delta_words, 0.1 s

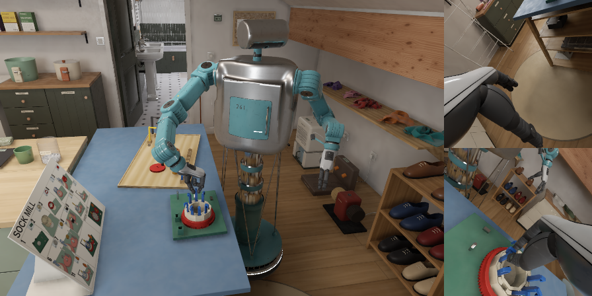R -93 675 949, 3 100 0, 99 -3 15, 0, tips 16 37 124, 17 56 126, 7 45 62. L 455 704 1093, 2 99 15, 29 -14 94, 96, tips 15 12 123, 21 -106 124, 4 -106 125. Base. Camera 794, 1 45 89, 100 -1 0

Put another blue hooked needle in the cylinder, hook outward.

R down 6 tipaway 0t502513496i501488495m500500500 L right 0 B500500500
